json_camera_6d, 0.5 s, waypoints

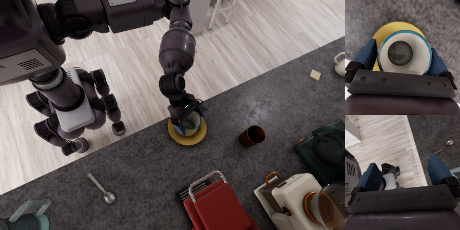R -448 18 408, 72 -5 69, 34 89 -29, 94. L 67 25 694, 40 72 57, -70 64 -32, 94. Camera 722, 7 -38 -92
{"right": {"position": [-0.448, 0.018, 0.408], "rotation": [0.602, -0.445, -0.663, 0.339, 0.894, -0.292], "gripper": 0.094}, "left": {"position": [0.067, 0.025, 0.694], "rotation": [0.592, 0.273, -0.759, -0.702, 0.637, -0.319], "gripper": 0.094}}

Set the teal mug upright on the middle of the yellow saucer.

{"right": {"position": [-0.448, 0.019, 0.409], "rotation": [0.602, -0.444, -0.663, 0.339, 0.895, -0.291], "gripper": 0.094}, "left": {"position": [0.049, -0.023, 0.640], "rotation": [0.593, 0.273, -0.758, -0.702, 0.637, -0.320], "gripper": 0.094}}
